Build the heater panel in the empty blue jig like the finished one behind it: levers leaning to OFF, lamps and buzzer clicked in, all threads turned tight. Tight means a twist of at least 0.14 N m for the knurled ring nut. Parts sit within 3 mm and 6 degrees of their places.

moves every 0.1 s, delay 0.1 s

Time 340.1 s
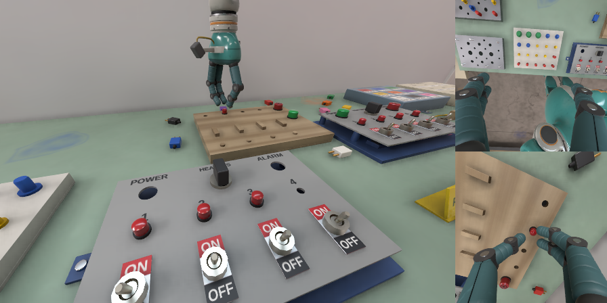C533 R499532361500600500432500573017t500482646i512516646m488516647e553474310 L410447251500600501595500530126t500575645i512426647m488426647e398408180 E482533

R500512500
R500506500500500500500
R500502500
hold
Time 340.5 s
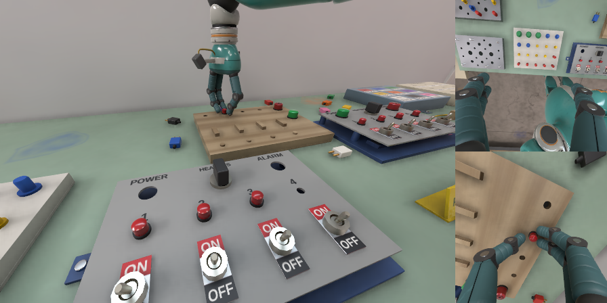C533 R499537361500600500431500573017t500482646i512516646m488516647e553477310 L410447251500600501595500530126t500575645i512426647m488426647e398408180 E482533

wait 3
R500501500
hold
hold
Rt500505500i500495500m500495500
hold
Rt500505500i500495500m500495500
Rt500505500i500495500m500494500
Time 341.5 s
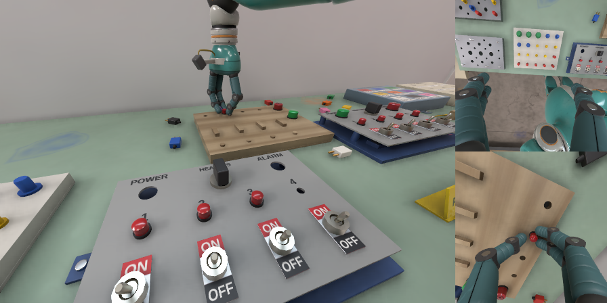C533 R499537361500600500432500573010t500486646i512513647m488513647e553477310 L410447251500600501595500530126t500575645i512426647m488426647e398408180 E482533

Rt500505500i500495500m500495500
Rt500505500i500495500m500499500
R500502500t500500499i500495500
Rt500504498i500498499m500496498
